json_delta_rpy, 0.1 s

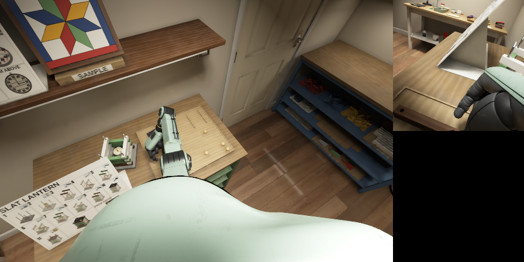R 540 48 69, -37 -6 -93, -17 99 0, 12, tips 20 34 149, 21 78 150, 8 53 89, -13 49 80. Base. Camera 96 -23 936, 52 -18 -83, -33 -95 0

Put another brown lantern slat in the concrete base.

{"arm": {"position": {"x": 0.1, "y": 0.3, "z": -4.6}}}
